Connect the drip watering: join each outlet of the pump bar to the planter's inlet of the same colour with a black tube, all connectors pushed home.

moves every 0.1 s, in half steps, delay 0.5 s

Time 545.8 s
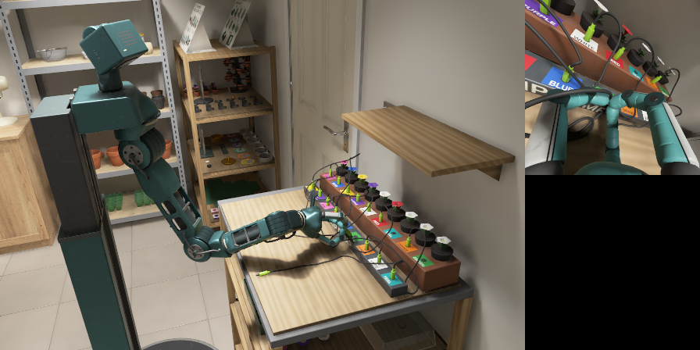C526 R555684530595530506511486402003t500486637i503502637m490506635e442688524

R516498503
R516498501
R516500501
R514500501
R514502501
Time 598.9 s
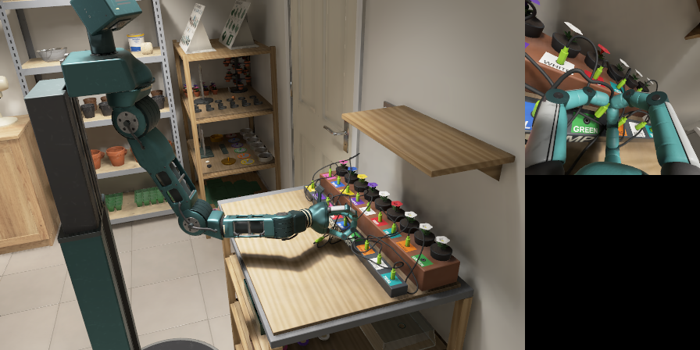C526 R563677530599509496497487401004t500485636i504503636m491505635e440665526

hold
hold
hold
hold
hold
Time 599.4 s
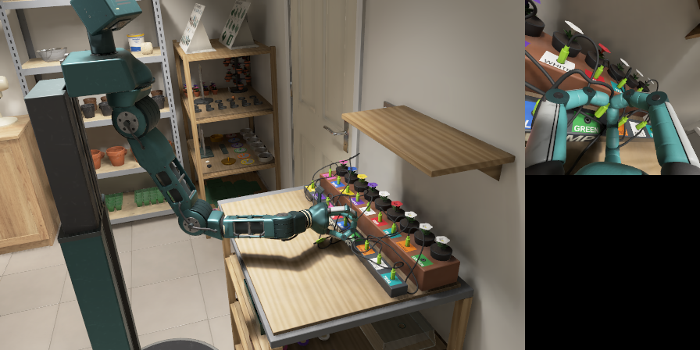C526 R563677530600509496497487401004t500485636i504503636m491505635e440665526

hold
hold
hold
R505500503496500497500
R511500506495500493500
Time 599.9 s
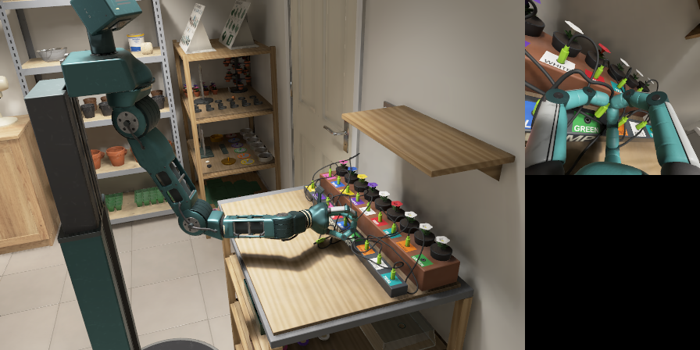C526 R563677530600509496497487401004t500485636i504503636m491505635e440665526

R511502508496498491500
R509506508497498493500
R505512503
R502516500
R498516500
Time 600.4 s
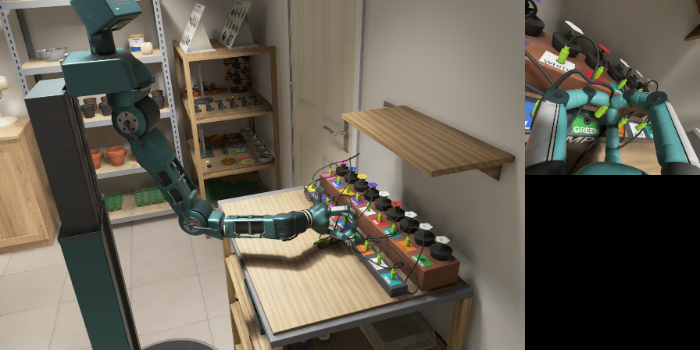C526 R564677530600507495497485401004t500485636i504503636m491505635e440665526

R496514499
R494512499498500500500
R494508499
R498508498
R503510496
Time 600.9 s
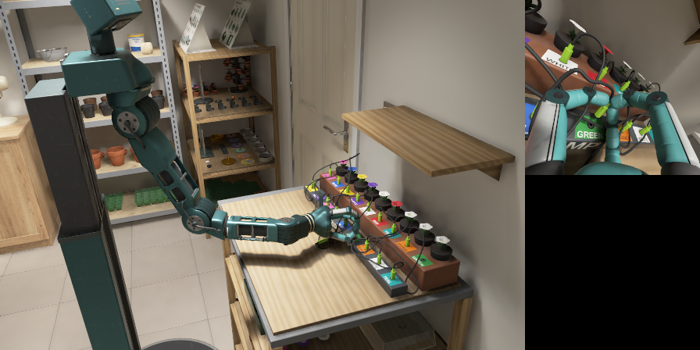C526 R565680532600503496497484401004t500485636i504503636m491505635e443664526

R503510496
R502512498
Rt500506497i493496495m505497497
Rt500507496i492495494m505497496
R502510498m506497496
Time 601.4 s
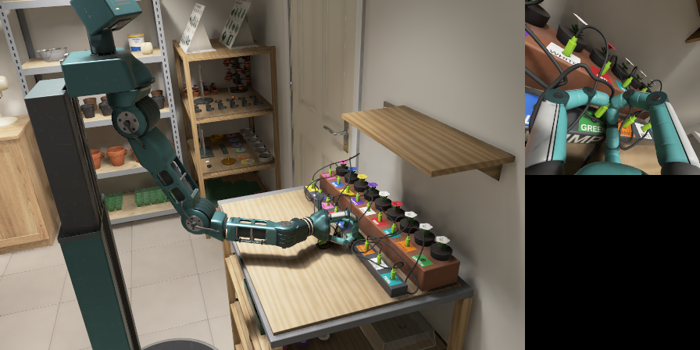C526 R564683531600503496497483401004t500485636i504503636m491505635e442664526

Rt500508496
hold
hold
R504510499503500507500
R506510499503500513500
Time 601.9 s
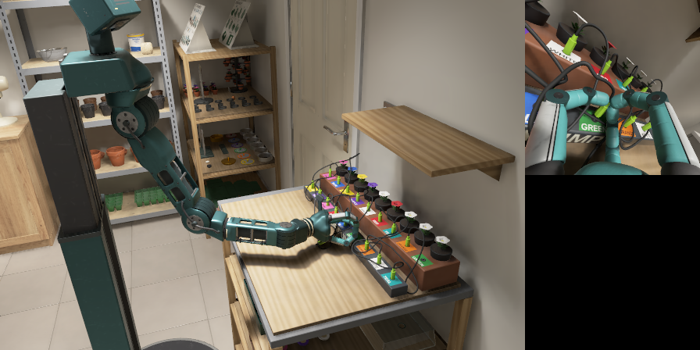C526 R565683531600503496497483402003t500485636i504503636m492505635e443664526

R506508499504500519500
R509508498507500528500
R509508498508500532500
R505508497508502532500
R503508496508502532500
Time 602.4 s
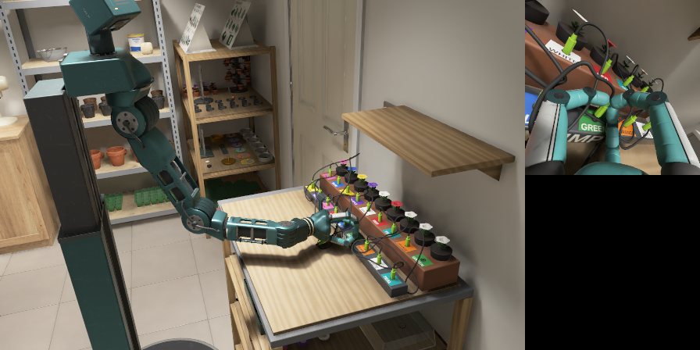C526 R565683531600506496497484401003t500486637i504503636m492505635e443664526

R502508498507502534500
R500506500505502534500
R498506500506502532500
R498506500505502527500t500508495i491495493m507496495
R498508502504502519500
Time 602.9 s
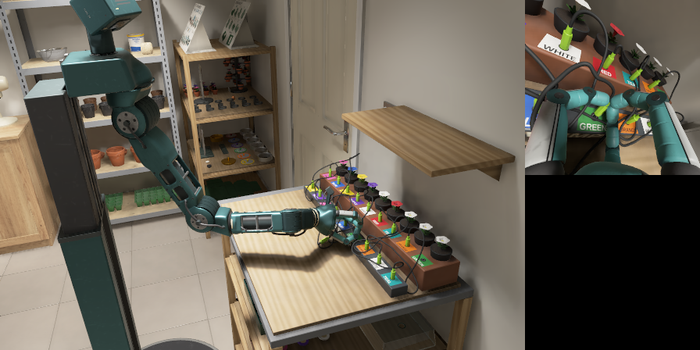C526 R567684530595531496500489401003t500486637i504503636m492505635e446663525

R497506504502500511500
hold
hold
hold
hold
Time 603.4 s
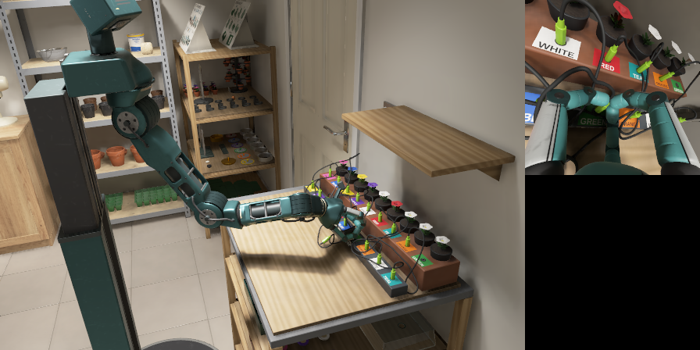C526 R567685530584555497500494400002t500486637i504502636m492505635e453659524

R491506502
R485506503
R483510503
R487514502
R491516502
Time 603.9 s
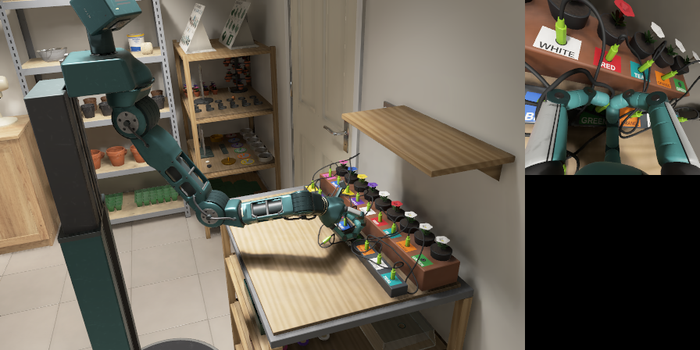C526 R566685530582557497500494400002t500486637i504502636m492505635e454658524

hold
hold
hold
R495522503t500510494i489494492m509495494
R495530503t500515489i483490484m515491486
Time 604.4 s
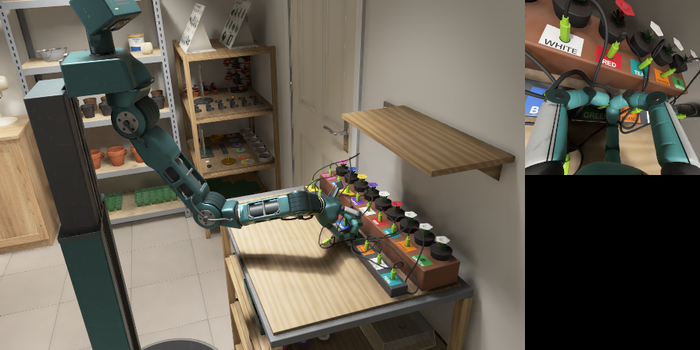C526 R564684530583556497500494400002t500486637i504502635m492505635e452659524

R493538505t500519485i478487477m520488480
R493544505
R493550505t500520485
R493554505
hold
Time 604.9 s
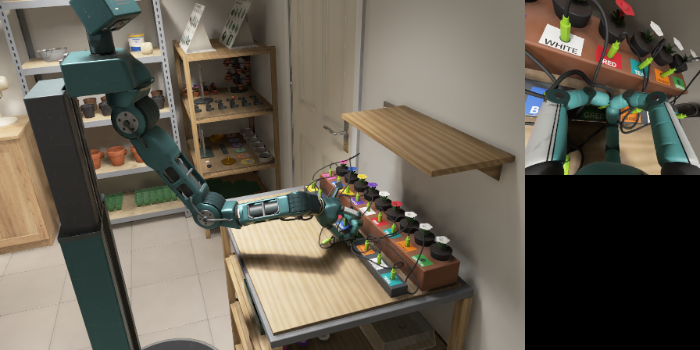C526 R564685530583556497500495400002t500486637i504502635m492505635e452659524

hold
R493540503
R495530503
R496516501
R498502502
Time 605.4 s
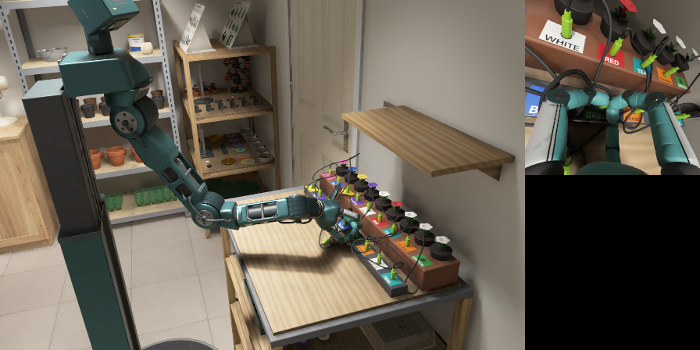C526 R564686530584554497500495400001t500486637i503502635m492505634e452659525

R500492500
R500486500t500520484m521488480
R498488500
Rt500516488i481489481m519489483
R498494498
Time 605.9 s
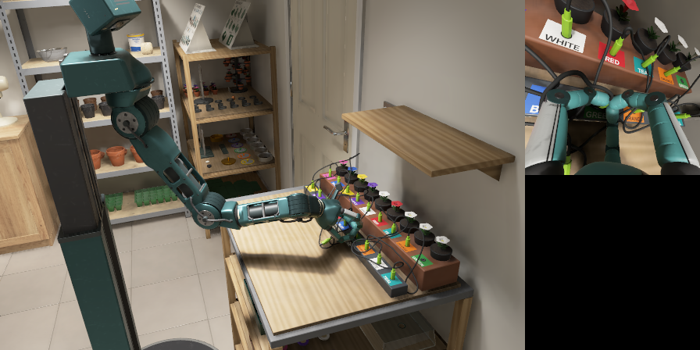C526 R564686530583556497500495400001t500486637i503502635m492505635e452659524

Rt500512491i483490484m517490486
Rt500510492i486492487m514492489
Rt500509494i487493489m513493491
Rt500510493i487492488m513492490
Rt500507494i491495491m510494492
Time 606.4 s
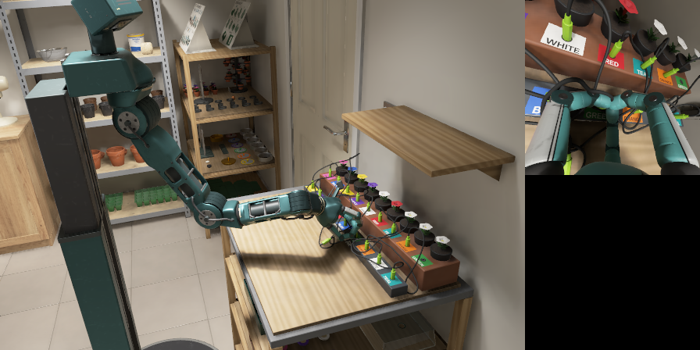C526 R564685530582558497500495400000t500491636i502501635m492505635e452659524

Rt500499498i502501497m501500497
Rt500490500i514508500m492505500
Rt500489501i516509501m490506501
Rt500490501i517510501
Rt500495500i508505501
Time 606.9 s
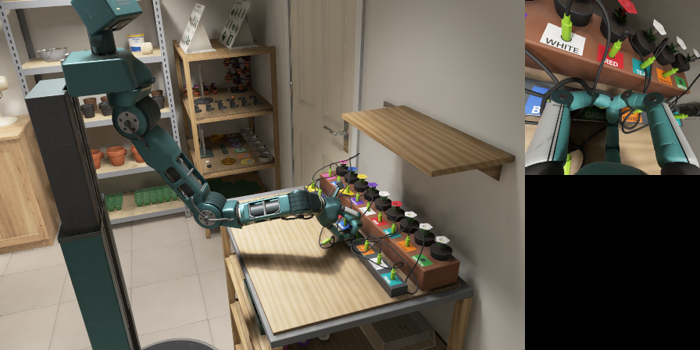C526 R564685530582557497500494400000t500490637i502501636m492505636e452659524

Rt500499499i503501500
Rt500501499
hold
R498500502
R492500500
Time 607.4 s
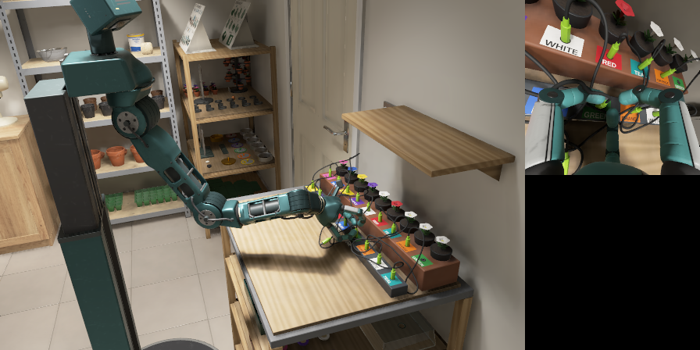C526 R564684530582557497500494400025t500478637i518510636m483510636e452659524

R482498500
R470494496
R459490490
R453482480
R452478476
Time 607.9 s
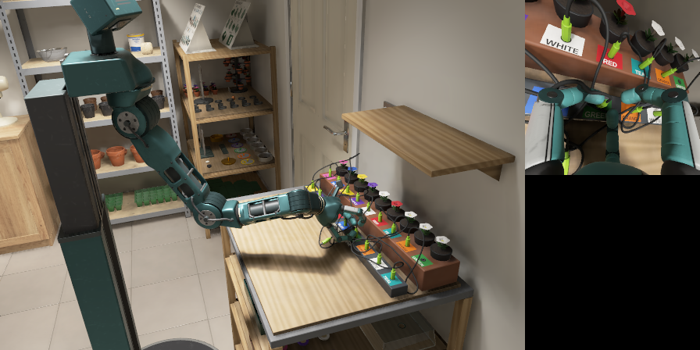C526 R564684530582557497500494400027t500478636i519511636m482511637e452659524

R461480480
R473488484
R486492491
hold
hold
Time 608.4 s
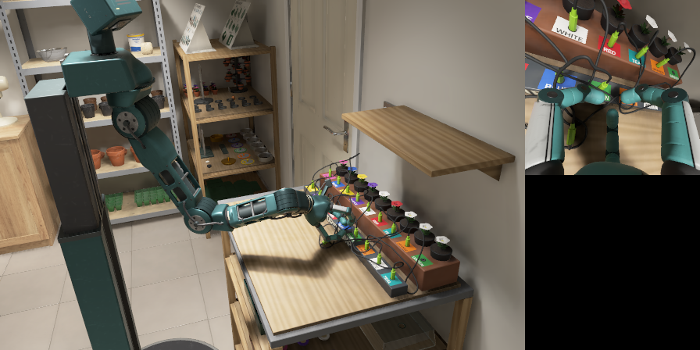C526 R554681527582557497500494400027t500478636i519511636m482511637e445663524

R501504506499498506500
R500506512500496512500
R496508518498492520500
R493510523497488526500
R489512526495484536500
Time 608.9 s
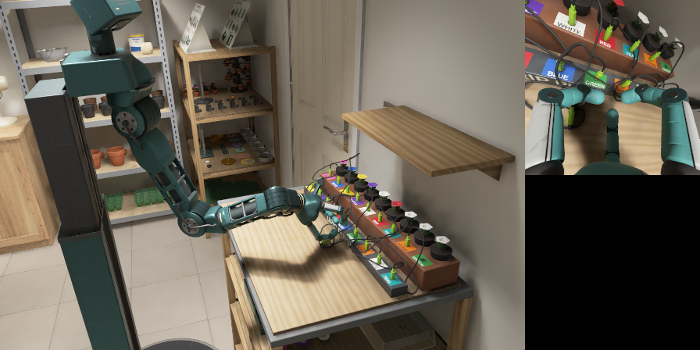C526 R549679524582557497500494400027t500478636i519511636m482511637e441665523

R485514525493484544500
R482514521491486545500
R482514519491486545500
R485510513492488539500
R490508510494492529500
